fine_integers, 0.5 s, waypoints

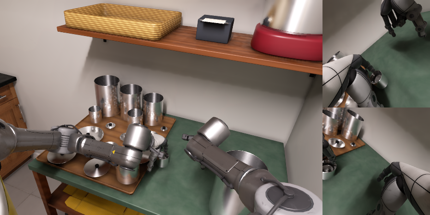R 738 31 104, 1 0 -100, 82 57 1, 57, tips 10 1 134, 16 101 135, 7 47 80, -11 43 71. L 616 151 70, 8 3 -100, -94 -34 -9, 71, tips 9 9 133, 16 -110 135, 7 -47 81, -11 -44 71. Base. Camera 153 -344 733, 58 62 -52, 75 -66 5
73797,3104,10435,14488,27817,95,5713,1045,71,13357,1643,10130,13504,659,4678,8036,-1054,4329,7124,61551,15143,7022,-25091,17665,-783,7105,896,874,13314,1619,-11019,13465,699,-4683,8085,-1079,-4356,7084,0,0,0

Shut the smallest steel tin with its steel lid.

73813,3099,10426,14485,27813,84,5778,1044,-17,13390,1648,10151,13502,661,4679,8048,-1053,4329,7183,63976,17493,7223,-24422,18525,-502,4075,1266,-1222,12905,1626,-8828,12945,703,-4679,8061,-1077,-4355,7093,0,-3,-4
